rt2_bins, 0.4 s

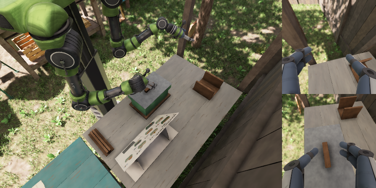R 343 28 242, 39 51 -77, 84 -54 6, 54, tips 0 -37 146, 12 35 147, -12 35 147. L 511 446 324, 58 58 -57, 71 -71 0, 89, tips 0 54 146, 12 -53 147, -12 -53 147. Base. Camera 521 -575 1090, -21 50 -84, 95 29 -6

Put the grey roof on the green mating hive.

0 153 124 150 146 121 79 74 128 122 128 128 135 128 128 134 128 128 128 128 128 128 128 73 128 128 128 128 128 128 128 128 128 128 128 128
